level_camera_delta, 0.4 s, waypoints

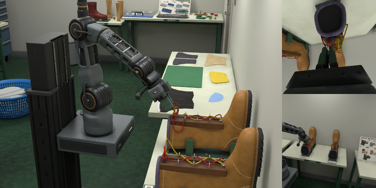R 114 594 1396, 55 82 -15, 25 1 97, 6. Base. Camera 799, 0 36 93, 100 0 0

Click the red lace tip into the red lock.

R501500503500500500494 B500500500
